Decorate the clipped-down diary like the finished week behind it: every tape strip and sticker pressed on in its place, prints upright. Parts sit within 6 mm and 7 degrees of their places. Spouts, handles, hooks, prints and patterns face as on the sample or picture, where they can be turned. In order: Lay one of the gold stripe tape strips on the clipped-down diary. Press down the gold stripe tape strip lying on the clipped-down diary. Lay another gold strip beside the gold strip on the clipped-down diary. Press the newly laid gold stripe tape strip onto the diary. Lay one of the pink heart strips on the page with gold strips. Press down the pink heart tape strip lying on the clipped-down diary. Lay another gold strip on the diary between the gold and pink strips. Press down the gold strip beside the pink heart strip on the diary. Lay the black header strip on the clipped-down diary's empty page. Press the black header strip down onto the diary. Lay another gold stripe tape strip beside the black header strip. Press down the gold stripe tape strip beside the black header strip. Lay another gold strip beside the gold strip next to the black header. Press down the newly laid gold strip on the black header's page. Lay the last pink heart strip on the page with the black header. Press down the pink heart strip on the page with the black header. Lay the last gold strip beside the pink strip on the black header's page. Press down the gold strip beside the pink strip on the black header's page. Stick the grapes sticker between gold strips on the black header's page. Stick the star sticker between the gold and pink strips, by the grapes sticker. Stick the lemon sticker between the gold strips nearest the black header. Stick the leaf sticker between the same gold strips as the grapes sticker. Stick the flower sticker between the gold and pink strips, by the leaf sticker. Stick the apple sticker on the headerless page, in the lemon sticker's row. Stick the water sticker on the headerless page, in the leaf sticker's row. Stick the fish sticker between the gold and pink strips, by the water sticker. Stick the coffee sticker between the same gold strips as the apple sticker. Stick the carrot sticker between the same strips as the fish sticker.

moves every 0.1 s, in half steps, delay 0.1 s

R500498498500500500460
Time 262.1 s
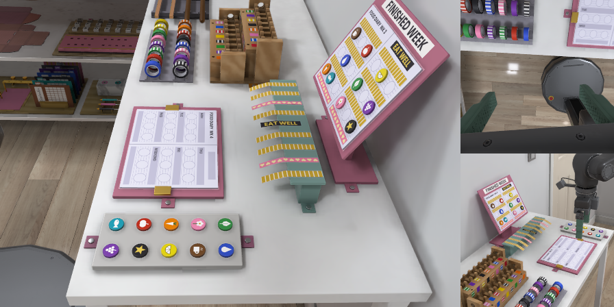C542 R446571468500600500518500402110e388473407

R507500497500500500460
R517502493500502500460
R532506489500504500500
R549510486500504500460
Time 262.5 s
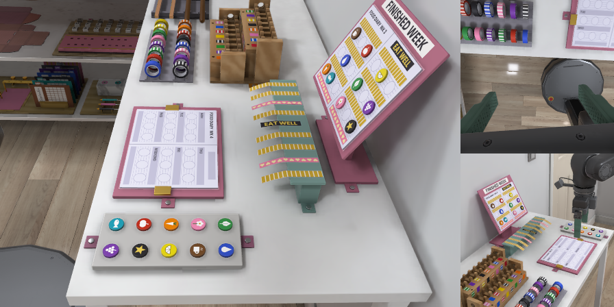C542 R449571467500600500517500401096e389473408

R566518483500504500460
R579526479500504500460
R583532478500506500476
R585534478500506498500
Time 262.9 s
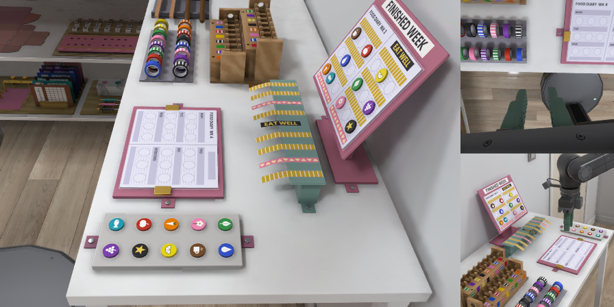C542 R464576464499600500514500401023e397476412

R585536476500504498500
R585540476500504498500
R585542476500506500500
R585544478500506500500
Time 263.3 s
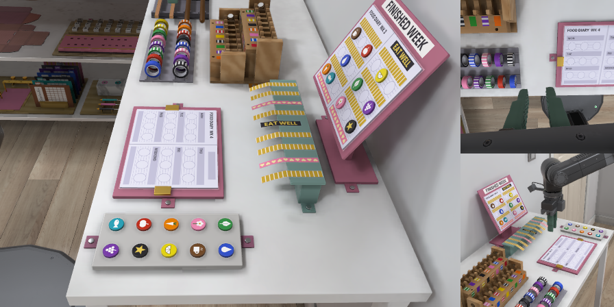C542 R483585459500600500510500400023e410481417

R585548478500504498500
R585550478500504498500
R577544479500506498500
R564538482
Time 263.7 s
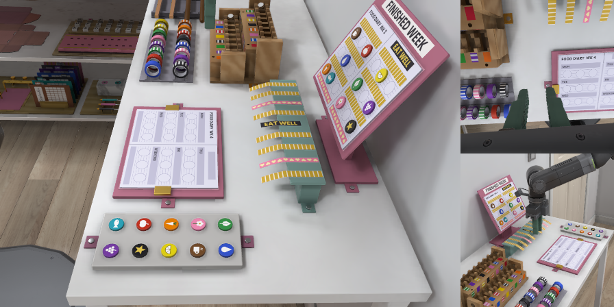C542 R501596455499600500506500400023e426491421

R545528485500504498500
R530520489
R515510494
hold
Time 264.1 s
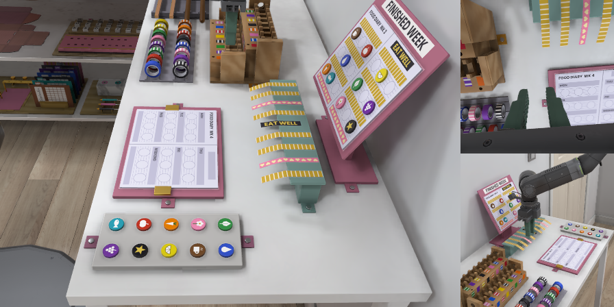C542 R511601452500600500504500400023e435497423

R498498498
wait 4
R498496498
hold
hold
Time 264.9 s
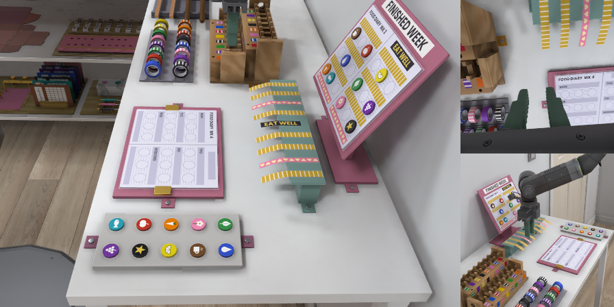C542 R511602452500600500504500400023e435498423

R498498498
R505494495
R515492492
R528506491
R540522489
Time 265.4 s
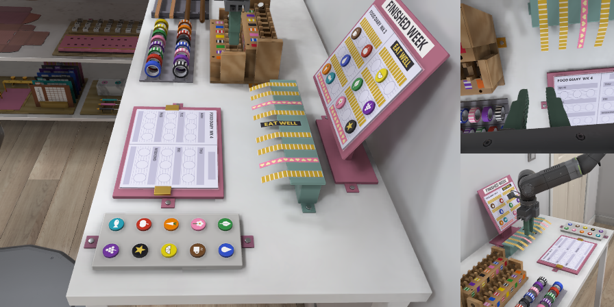C542 R513601451500600500504500400023e436498422

R551538486
R555546485
R551546486500502500500
R542540489
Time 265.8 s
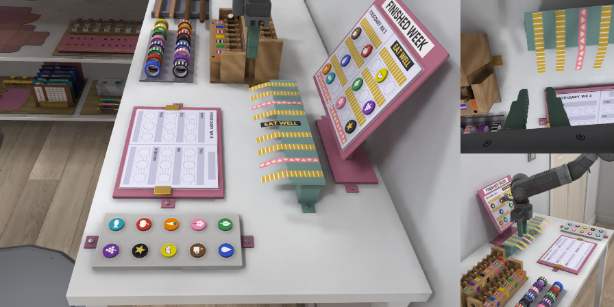C542 R524608449500600500504500400023e445507423

R530532491
R517524493
R507512497
hold
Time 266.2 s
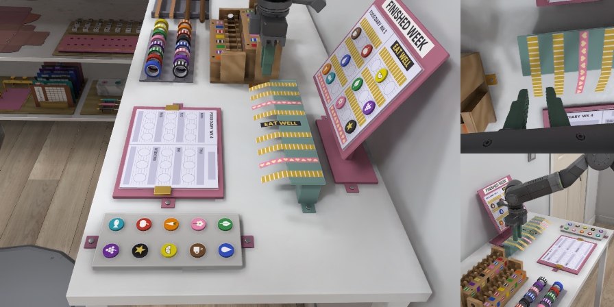C542 R531616447500600500503500400023e452515424

R498498498
hold
R498502498
R498516500
R498530500
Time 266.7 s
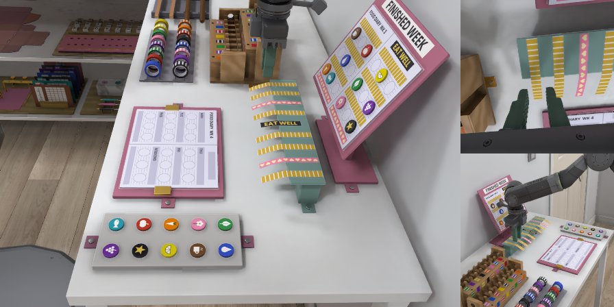C542 R531617447500600500503500400023e452515424

R498532500
R498524500
R498516498
R498512498
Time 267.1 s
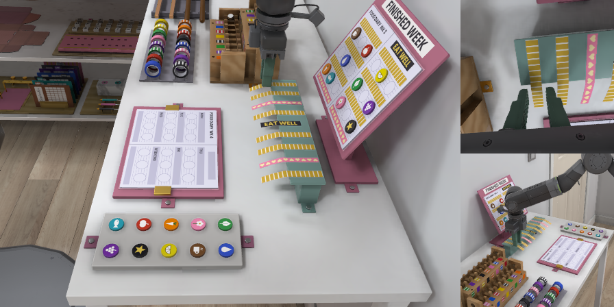C542 R531623447500600500503500400023e454518425

hold
hold
R498498500502500500495
hold
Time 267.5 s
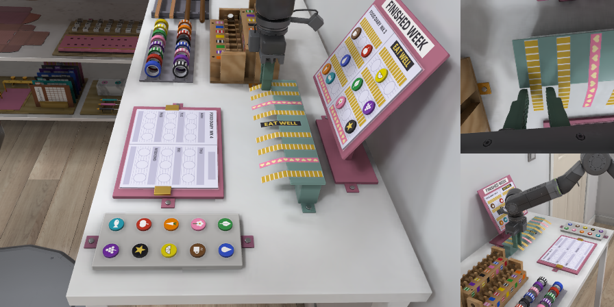C542 R531625447500600500503500400023e454519425

R498498498
hold
R498498498500500500495
hold
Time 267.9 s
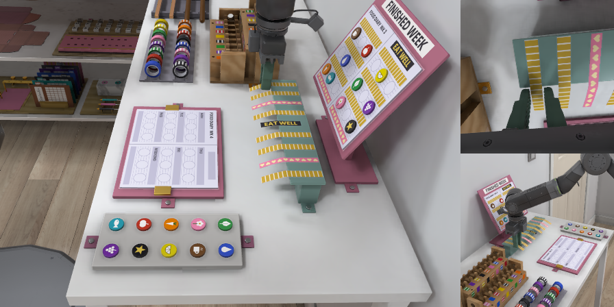C542 R531625447500600500503500400018e454519425

R498498498500500500495
hold
R498496498
R498488498
R498478498
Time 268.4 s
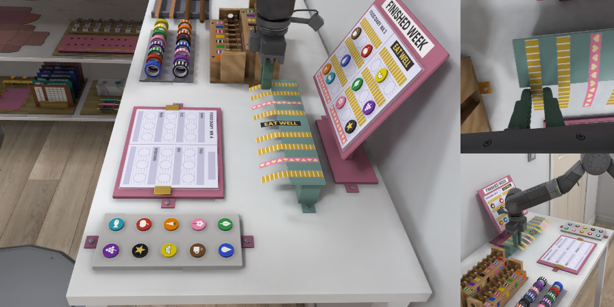C542 R531625447499600500503500400015e454519425

R496472497500504498500
R492472497500510500500
R487474494500522500500
R481480491500530500500
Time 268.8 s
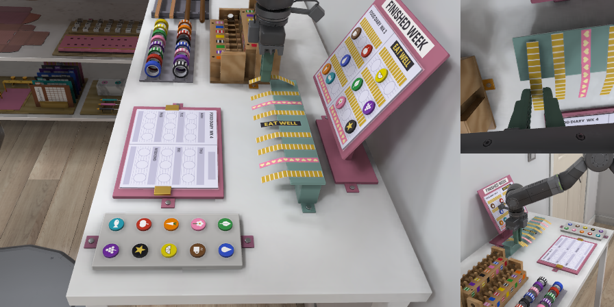C542 R530619447500600500497500400015e452516424

R474488485500536500500
R468496482500538500500
R467498482500538500500
R467498482500538500500
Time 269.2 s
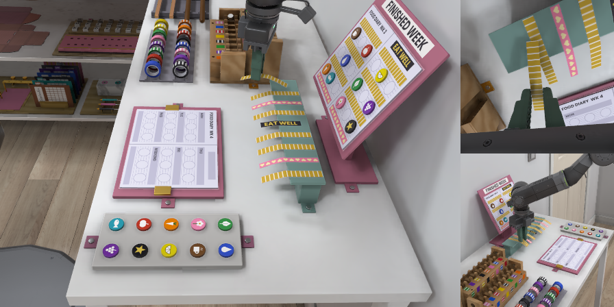C542 R525617444500600500470500405015e449511422

R465498482500538500500
R465498482500538500500
R467498482500538500500
R467498482500538500500
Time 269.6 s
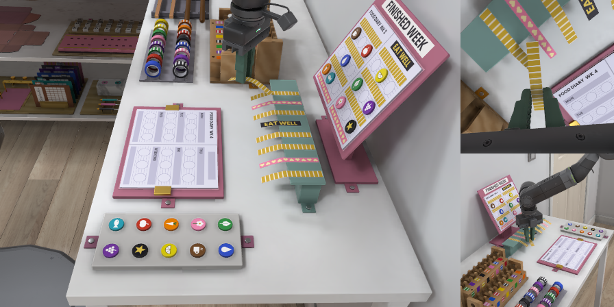C542 R517617440500600500444500417015e445505420

R467500482500540502500
R467500482500540500500
R467502482500538500500
R465506482500538500500
